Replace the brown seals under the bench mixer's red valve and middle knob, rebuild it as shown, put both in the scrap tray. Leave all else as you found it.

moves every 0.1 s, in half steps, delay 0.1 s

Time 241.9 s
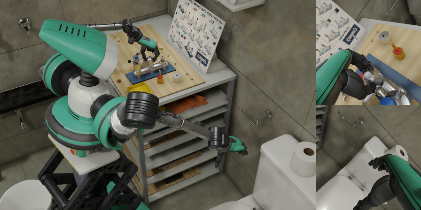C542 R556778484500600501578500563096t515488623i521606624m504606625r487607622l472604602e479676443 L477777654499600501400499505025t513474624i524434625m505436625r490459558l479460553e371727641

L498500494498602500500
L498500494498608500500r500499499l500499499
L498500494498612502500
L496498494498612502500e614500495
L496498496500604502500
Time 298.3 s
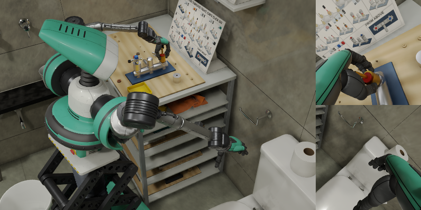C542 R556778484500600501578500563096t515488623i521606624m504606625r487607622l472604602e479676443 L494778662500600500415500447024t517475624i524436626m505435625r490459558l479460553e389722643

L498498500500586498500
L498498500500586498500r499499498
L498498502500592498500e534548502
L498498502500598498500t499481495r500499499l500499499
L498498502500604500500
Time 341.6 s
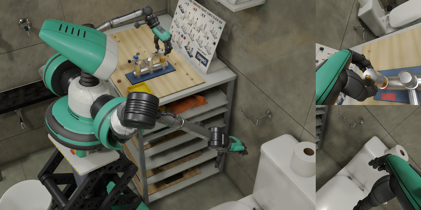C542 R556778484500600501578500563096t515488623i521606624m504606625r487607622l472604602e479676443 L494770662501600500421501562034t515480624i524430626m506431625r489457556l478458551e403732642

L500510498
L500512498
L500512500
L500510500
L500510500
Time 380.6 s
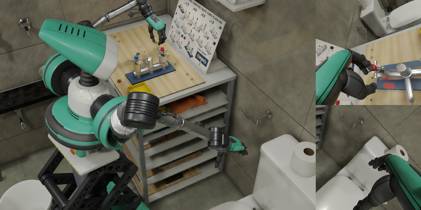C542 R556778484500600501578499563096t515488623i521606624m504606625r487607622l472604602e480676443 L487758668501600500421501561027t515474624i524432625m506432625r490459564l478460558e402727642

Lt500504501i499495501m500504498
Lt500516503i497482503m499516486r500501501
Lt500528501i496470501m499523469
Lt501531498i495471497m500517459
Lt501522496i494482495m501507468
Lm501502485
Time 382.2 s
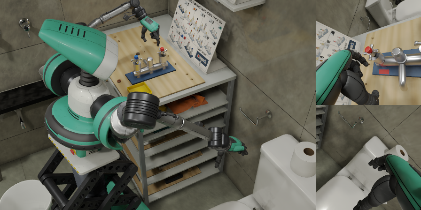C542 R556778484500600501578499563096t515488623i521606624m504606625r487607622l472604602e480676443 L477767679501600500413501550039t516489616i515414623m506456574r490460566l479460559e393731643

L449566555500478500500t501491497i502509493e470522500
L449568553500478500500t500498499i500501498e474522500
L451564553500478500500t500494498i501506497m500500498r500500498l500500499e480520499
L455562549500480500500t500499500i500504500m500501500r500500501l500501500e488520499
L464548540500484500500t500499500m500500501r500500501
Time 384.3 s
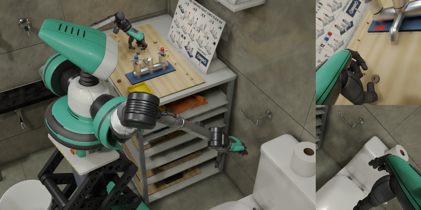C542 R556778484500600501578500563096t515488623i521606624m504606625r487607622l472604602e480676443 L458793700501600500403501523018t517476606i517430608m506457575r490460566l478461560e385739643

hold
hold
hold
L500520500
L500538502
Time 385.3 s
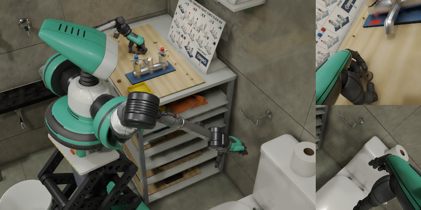C542 R556778484500600501578499563096t515488623i521606624m504606625r487607622l472604602e480676443 L458800700501600500403501523018t517476606i517431607m506457575r490460566l478461560e386742643

hold
Lt500497500i500502500
Lt500495500i500504500
hold
Li501504500
Lt501498500i501504500
Lt500498500i500504500
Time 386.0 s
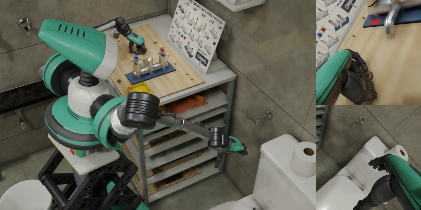C542 R556778484500600501578499563096t515488623i521606624m504606625r487607622l472604602e480676443 L457800700501600500403501522012t517472606i518435607m506457574r490460566l478461560e386742643

Lt500497500i500504500
Lt500496501i500504501
Lt501500500i500500501
Lt500499499i500501499m500500499r500500499l501500499
Lt501496498i501504498m500500497r500500497l501500497
Li501504498
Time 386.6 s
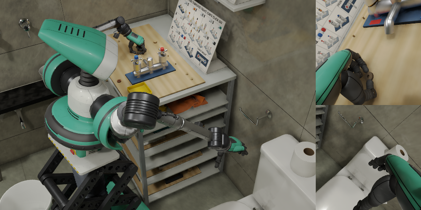C542 R556778484500600501578499563096t515488623i521606624m504606625r487607622l472604602e480676443 L458800700501600500403501522009t517471606i518438608m506457574r490460566l479461560e386742643

Lt501495498i501505498m500500497r500500497l501500497
Lm500500497r500500497
Li501506498m500500497r500500497l501500498
Lm500500497r500500497l500500498
L500494498
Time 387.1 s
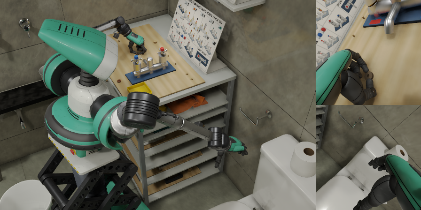C542 R556778484500600501578499563096t515488623i521606624m504606625r487607622l472604602e480676443 L457800700501600500403501522007t518469606i518438607m506457569r490460561l479461555e386742643

L500484496t500496498m500500497r500499497l500500498
L499462488
L500442474m500500497r500499498l500499498
L503436450
L505436428500502500500m500499498r499499498l500499499e437472492
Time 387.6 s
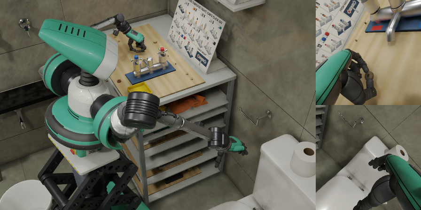C542 R556778484500600501578500563096t515488623i521606624m504606625r487607622l472604602e480676443 L458793698501600500403501523007t518469606i518438608m506457565r490459558l479460552e381739643

L505440418498504500500e439474488
L505440414
L507440415498502500500m500499500r500498499l500499499
L507438415498504500500
L505438416498504500500
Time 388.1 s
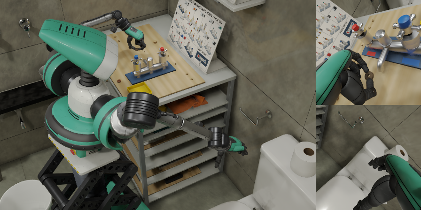C542 R556778484500600501578500563096t515488623i521606624m504606625r487607622l472604602e479676443 L459776676501600501403501524008t518469606i518438608m506455563r490458556l478459551e366734640

L505442416
L506456409498504500500
L508470403
L508486401498504500500
L508498399498504500500
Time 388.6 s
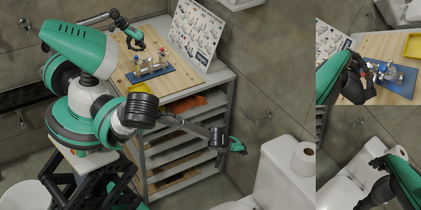C542 R556778484500600501578500563096t515488623i521606624m504606625r487607622l472604602e479676443 L461763652501600500404501527008t518469606i518438608m506455563r490457556l478459551e360731638

L506516403498504500500
L506534409
L507558421498502500500
L506574435
L504580442500504500500
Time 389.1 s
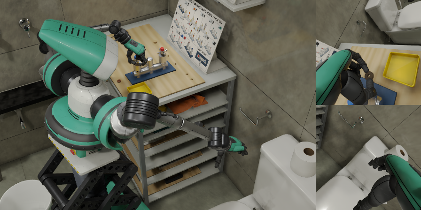C542 R556778484500600501578499563096t515488623i521606624m504606625r487607622l472604602e479676443 L463770627501600500405500530008t518469606i518438608m506455563r490457556l478459551e357732637

L505578446e508506503
L503562456
L502542470500500498500
L501524482
hold
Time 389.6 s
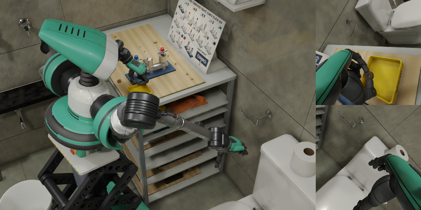C542 R556778484500600501578499563096t515488623i521606624m504606625r487607622l472604602e480676443 L464788614501600500405500531008t518469606i518438608m506455563r490457556l478459551e359735637

hold
hold
L502520504
L505540508
L502544506
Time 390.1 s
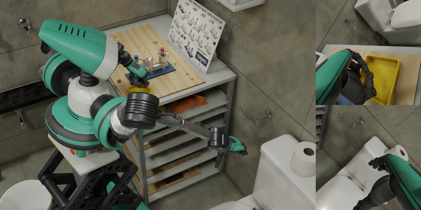C542 R556778484500600501578499563096t515488623i521606624m504606625r487607622l472604602e480676443 L464792613501600500405501531008t518469606i518438608m506455563r490457556l478459551e360735638

L500536502
L500520500
hold
hold
Lt499497499i501505498
Lt500499499i500502499
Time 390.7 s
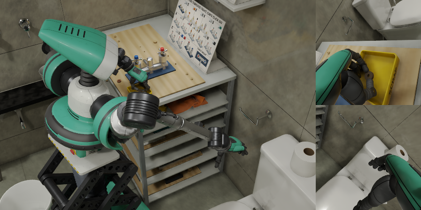C542 R556778484500600501578499563096t515488623i521606624m504606625r487607622l472604602e480676443 L465798614501600500405501531008t518469606i518438608m506455563r490457556l478459551e361737638

Lt500501500i500499500
L500496500t500502500
L500486500t500503500i500498500
L498472500t500503500i500497500
L498466500t499505500i499494500m500501502r500501501l500501501
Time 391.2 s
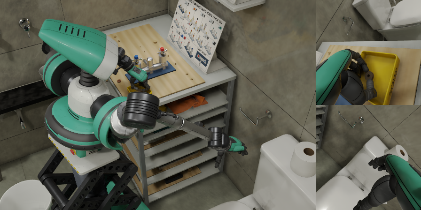C542 R556778484500600501578500563096t515488623i521606624m504606625r487607622l472604602e480676443 L465797614501600500405501531011t518471606i518436608m506455563r490457556l478459551e360737638

L498464500m500501505r500501502
L488452507500506500500m500502507r500502506l500501504
L475440518500514500500m500501507r500501504l501501504
L462438530500524500500m500500505r500501507l501501506
L450442539500530500500m500499503r500501505
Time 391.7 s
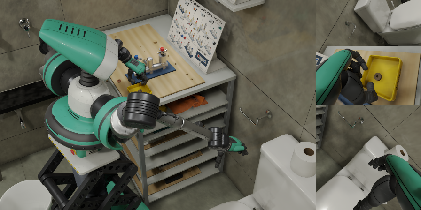C542 R556778484500600501578500563096t515488623i521606624m504606625r487607622l472604602e480676443 L462785616501600500407501536017t517476606i517431608m506457570r490459560l478460554e357734636

L445444544500532500500m500500502r500501503l501500504
L445448546500534502500r500500502
L445462546500534502500m500500501r500500501l500500501
L447484543498534502500
L452524539498530502500
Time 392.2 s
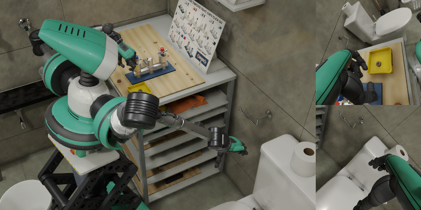C542 R556778484500600501578499563096t515488623i521606624m504606625r487607622l472604602e480676443 L448771627502600501421501562018t517476606i517430608m506457574r490460566l479461560e348731632

L460560533500524502500
L468578526500520502500
L475580520500516500500
L483566513500510500500
L489548509502506500500
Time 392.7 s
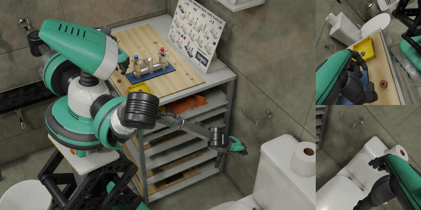C542 R556778484500600501578499563096t515488623i521606624m504606625r487607622l472604602e480676443 L437786635501600499437501578018t517476606i517430608m506456574r490460566l479461560e346732630

L494524504502504500500
hold
hold
hold
L500522500
L502542500
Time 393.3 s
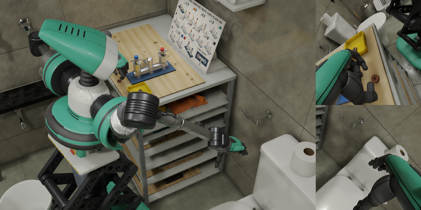C542 R556778484500600501578499563096t515488623i521606624m504606625r487607622l472604602e480676443 L436792637501600500440501580018t517476606i517430608m506456574r490460566l479461560e346733630

L502540500
L500528500
hold
L498504500
hold
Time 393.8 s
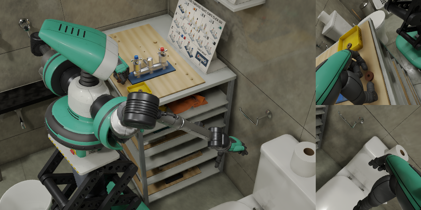C542 R556778484500600501578499563096t515488623i521606624m504606625r487607622l472604602e480676443 L436800637501600500439501580018t517476606i517431607m506456574r490460566l479461560e348734631

Li499499500
Lt500497500i500502500
Lt500495500i500504500
L500502500
Li501504501
Li501504501
Li501504501
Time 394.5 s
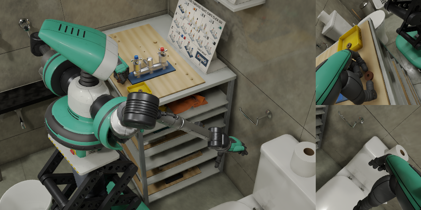C542 R556778484500600501578499563096t515488623i521606624m504606625r487607622l472604602e480676443 L436800637501600500439501580012t517472606i518434607m506456574r490460566l479461560e348734631

Lt501498500i500505500
Lt501497500i500505500
Lt500501500i499500500
Lt500499499i500502499m500500499r500500499l500500499
Lt500496498i501504498m500500497r500500497l501500497
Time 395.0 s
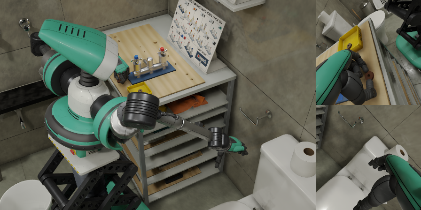C542 R556778484500600501578499563096t515488623i521606624m504606625r487607622l472604602e480676443 L436800636501600500439501580009t517470606i518437608m506456574r490460566l479461560e348734631

Li501505498
Lt501496499i501505499m500500497r500500497l501499497
Lm500500497r500500497
Li501506499m500500497r500500497l500500498
Lt500496498m500500497r500500497l500500498
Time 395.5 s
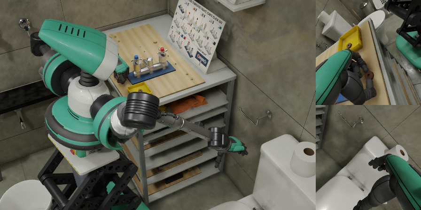C542 R556778484500600501578499563096t515488623i521606624m504606625r487607622l472604602e480676443 L436800637501600500439501580007t518469606i518438607m506456570r490460562l479460556e348734631

Lm500500497l500500498
Lm500500497r500499497l500499498
hold
Li501506498m500500497l500499498
Lm500499498r500499499
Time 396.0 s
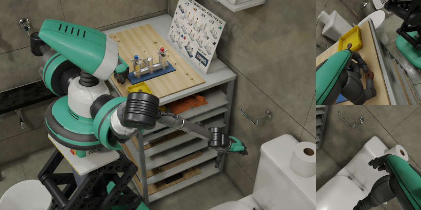C542 R556778484500600501578499563096t515488623i521606624m504606625r487607622l472604602e480676443 L436800637501600500439501580007t518469606i518438608m506456565r490459558l479459553e348734631

hold
hold
Lm500499499r499499499
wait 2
L498502500
L498494500
L498484500
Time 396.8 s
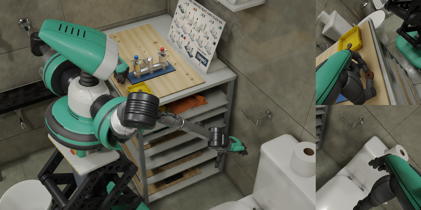C542 R556778484500600501578499563096t515488623i521606624m504606625r487607622l472604602e480676443 L436800637501600500439501580008t518469606i518438608m506455562r490458556l478459551e348734631

L500462500
L500440498
L507426492500494500500
L517426481500488502500
L532452466498480502500
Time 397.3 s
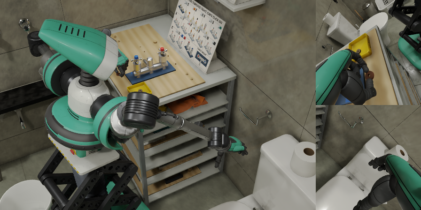C542 R556778484500600501578499563096t515488623i521606624m504606625r487607622l472604602e479676443 L437786635501600500437500578008t518469606i518438608m506455562r490458556l478459551e346732630

L545482451498472500500
L551498445500468500500
L551502445500466500500
L551510445498466498500
L553518445500466498500
